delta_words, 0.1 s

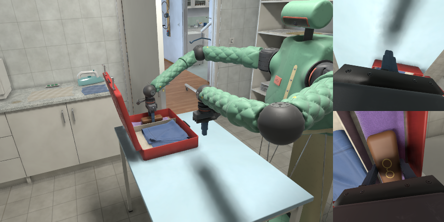R -140 754 1562, 0 100 0, -36 0 93, 59. L 165 605 1065, 0 100 0, -93 0 -36, 0. Base. Camera 808, -2 41 91, 100 4 0

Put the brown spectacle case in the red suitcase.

R down 3 tipaway 0 close 6 L right 0 open 1 B500500500
